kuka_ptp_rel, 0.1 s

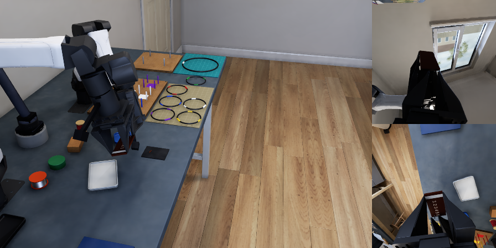R joints 18 7 84 73 90 -77, 411 -233 182, 25 9 -96, -96 -7 -26, 39. L joints 44 30 114 -69 60 -7, 415 -156 181, 25 -94 21, 92 30 23, 20. Camera 696 -884 690, -15 83 -53, 98 18 0

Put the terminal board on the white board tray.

R: GRIP(28.7)
L: PTP_REL {A1 -0.43, A2 -0.92, A3 1.68, A4 -0.71, A5 -0.35, A6 0.08}
